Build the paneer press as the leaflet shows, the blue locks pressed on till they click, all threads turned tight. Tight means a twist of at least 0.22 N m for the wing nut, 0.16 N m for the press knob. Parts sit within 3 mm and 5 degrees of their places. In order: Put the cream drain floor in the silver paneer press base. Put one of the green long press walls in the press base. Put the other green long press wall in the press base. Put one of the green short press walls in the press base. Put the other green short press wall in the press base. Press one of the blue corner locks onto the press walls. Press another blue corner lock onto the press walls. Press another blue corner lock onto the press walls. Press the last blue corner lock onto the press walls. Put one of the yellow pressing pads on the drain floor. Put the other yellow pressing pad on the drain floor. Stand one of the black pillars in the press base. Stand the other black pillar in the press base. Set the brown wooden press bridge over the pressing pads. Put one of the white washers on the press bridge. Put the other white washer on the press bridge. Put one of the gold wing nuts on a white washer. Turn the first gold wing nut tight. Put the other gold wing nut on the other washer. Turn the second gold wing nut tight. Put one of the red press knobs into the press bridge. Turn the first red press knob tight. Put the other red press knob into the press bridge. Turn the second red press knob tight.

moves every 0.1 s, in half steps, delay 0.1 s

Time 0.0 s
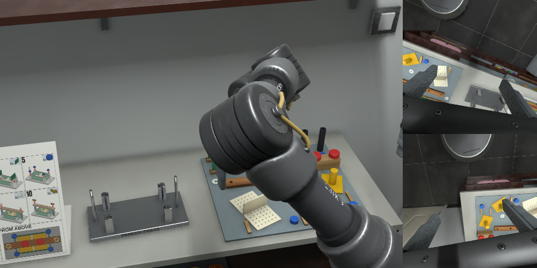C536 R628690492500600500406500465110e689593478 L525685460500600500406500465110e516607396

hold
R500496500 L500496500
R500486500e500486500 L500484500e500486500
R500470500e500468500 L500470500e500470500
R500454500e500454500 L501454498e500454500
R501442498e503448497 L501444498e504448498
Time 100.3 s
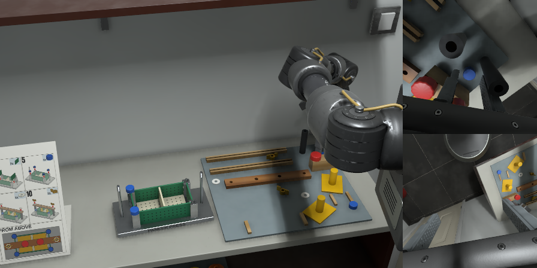C536 R652658522500600500400500501110e705562486 L596760581500600500575500566038e563662538

L501530496
L501524498
hold
L500504500
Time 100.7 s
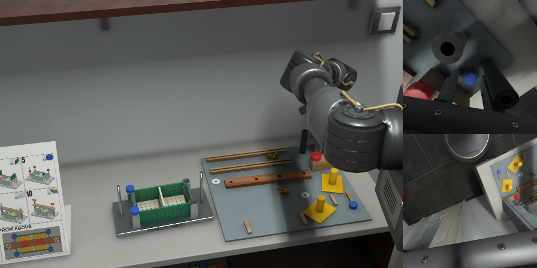C536 R652658522500600500400500501110e705562486 L596765581500600500575500566038e565666537

hold
L500500500500500500462
hold
hold
hold
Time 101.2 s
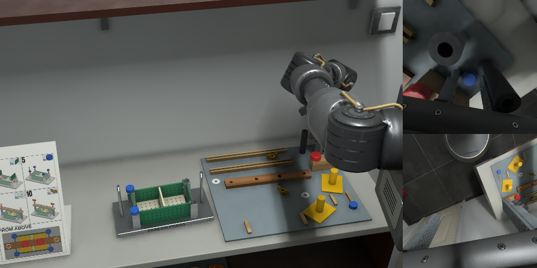C536 R652658522500600500400500501110e705562486 L596765581500600500575500566029e565666537

hold
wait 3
L500466500
L500432500
L500408500
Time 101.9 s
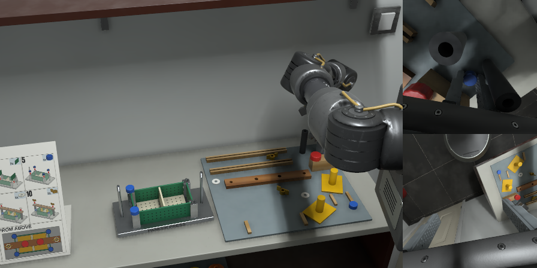C536 R652658522500600500400500501110e705562486 L596764581500600500575500566023e564665537

L498414495
L484438492
L465464486e453466494
L435490473
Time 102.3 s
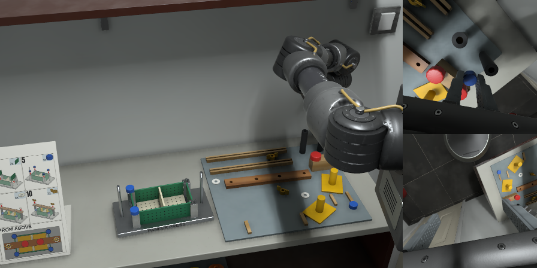C536 R652658521500600500400500501110e705562486 L595748580500600501575500566023e558655538

L407502462
L387510453500498500500
L378512447
L375518446500498500500
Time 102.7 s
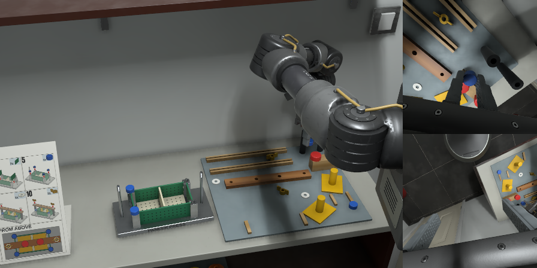C536 R652658522500600500400500501110e705562487 L580748574500600500575500566023e541652534

L375522446498498499500
L375524446498496499500
L376520449e404500435
L374512448e408492430
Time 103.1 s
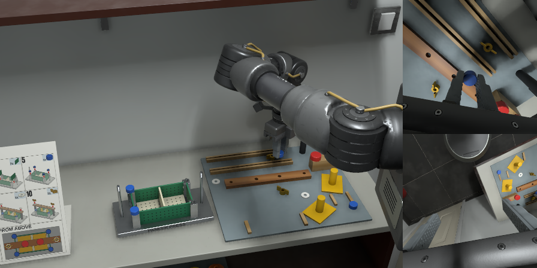C536 R652658522500600500400500501110e705562487 L556751564500600500574500567023e520654524

L375502446500498500500e412488425
L375494446e417484421
L375488446
L374480448500498500500
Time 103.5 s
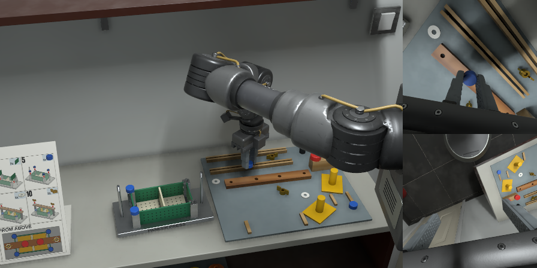C536 R652658522500600500400500501110e705562487 L532753554500600500573500568023e503652510

L375476446
L377472447500498500500
L377474447499498502500
L393482455
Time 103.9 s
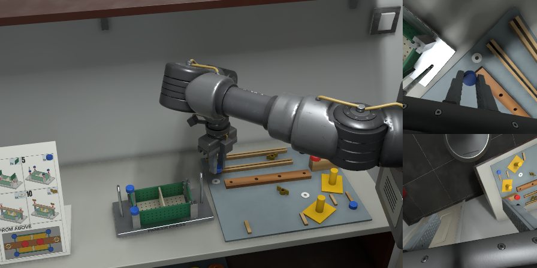C536 R652658522500600500400500501110e704561487 L508748544501600500573499569023e490649494

L413490464
L441498475
L463498485500498500500
L484498492
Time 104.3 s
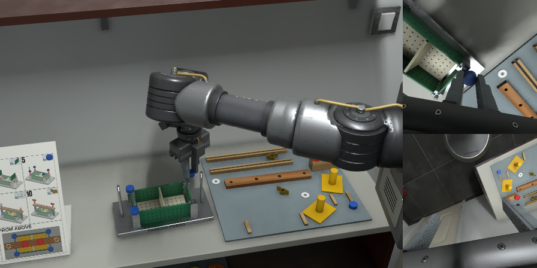C536 R652658521500600500400500501110e704561487 L490746536500600500572500569023e484648483

hold
hold
L502500501
hold
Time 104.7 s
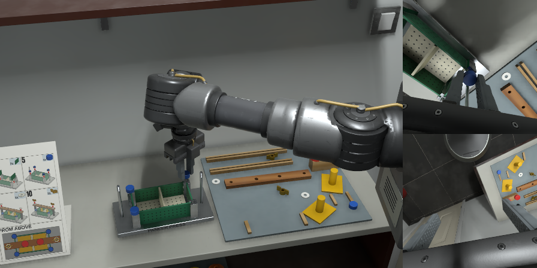C536 R652658521500600500400500501110e704561487 L488746535500600500572500570023e484648482

hold
L500508500
L502516501
L502520501
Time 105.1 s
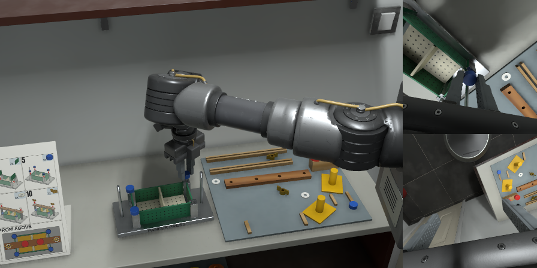C536 R652658522500600500400500501110e704561487 L488747535500600500572500570023e484648482

L502518501
L500518500
L500522500
L500524500
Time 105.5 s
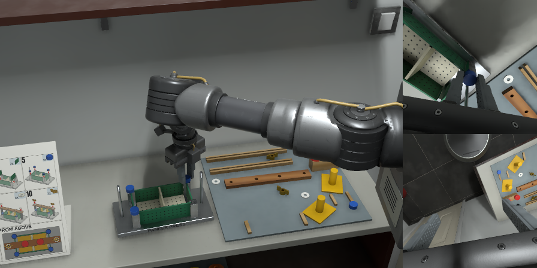C536 R652658521500600500400500501110e704561487 L489751535500600500572500570023e485650483

L499526502
L499528502
hold
hold
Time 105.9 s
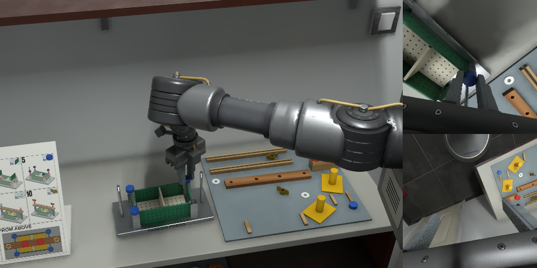C536 R653658521500600500400500501110e704561487 L489751535499600501571500570023e485650484

hold
hold
L500510500
L500500500
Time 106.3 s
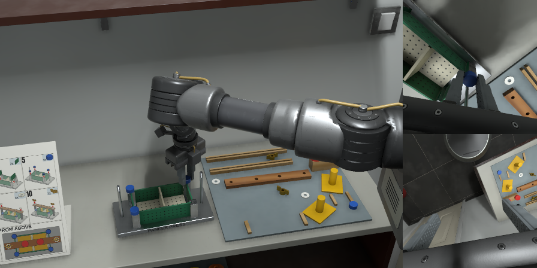C536 R653658521500600500400500501110e704561487 L489751535499600500571500570023e485650484

L500496500
hold
L500494500
hold
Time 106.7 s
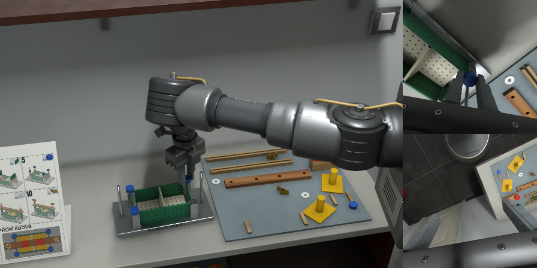C536 R652658522500600500400500501110e704561487 L489751535500600500572500570023e485650483

hold
hold
hold
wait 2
L500494500500500500512
